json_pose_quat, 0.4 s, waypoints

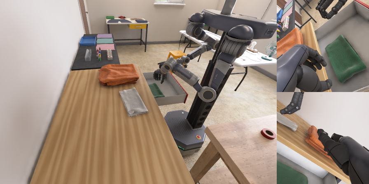R 291 -208 882, 57 -1 -82, 82 -1 57, 0, tips 64 96 80, 23 85 106, 5 84 111, -14 84 107, -36 115 94. L 393 -19 914, 0 0 -100, -6 100 0, 32, tips 15 -23 125, 21 -70 125, 4 -71 125, -13 -71 122, -27 -73 109. Base. Camera 790 821 1507, -19 -76 -62, -98 22 4
{"right": {"position": [0.291, -0.208, 0.882], "rotation": [0.213, 0.677, 0.672, 0.210], "gripper": 0.000, "thumb": [0.064, 0.096, 0.080], "index": [0.023, 0.085, 0.106], "middle": [0.005, 0.084, 0.111], "ring": [-0.014, 0.084, 0.107], "little": [-0.036, 0.115, 0.094]}, "left": {"position": [0.393, -0.019, 0.914], "rotation": [0.002, -0.032, 0.999, -0.001], "gripper": 0.032, "thumb": [0.015, -0.023, 0.125], "index": [0.021, -0.070, 0.125], "middle": [0.004, -0.071, 0.125], "ring": [-0.013, -0.071, 0.122], "little": [-0.027, -0.073, 0.109]}, "base": [0.000, 0.000, 0.000]}

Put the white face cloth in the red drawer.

{"right": {"position": [0.290, -0.208, 0.882], "rotation": [0.214, 0.677, 0.672, 0.210], "gripper": 0.042, "thumb": [0.061, 0.026, 0.120], "index": [0.022, 0.101, 0.124], "middle": [0.004, 0.094, 0.121], "ring": [-0.013, 0.094, 0.117], "little": [-0.034, 0.112, 0.097]}}
